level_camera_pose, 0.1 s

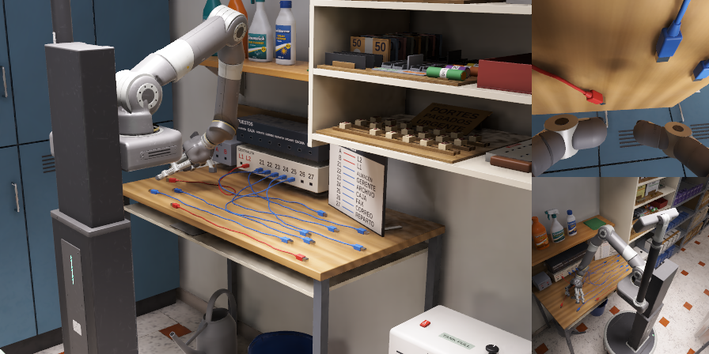R -314 676 2469, -62 67 41, -65 -14 -75, 22, tips 0 -24 158, 30 124 157, 0 22 160, -30 122 159. Camera 1544, 0 27 96, 100 0 0
R421669867438567541435486425022t500500500i500500500m500500500r500500500

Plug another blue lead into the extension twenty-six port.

R423672856437569535440486421022r500504496
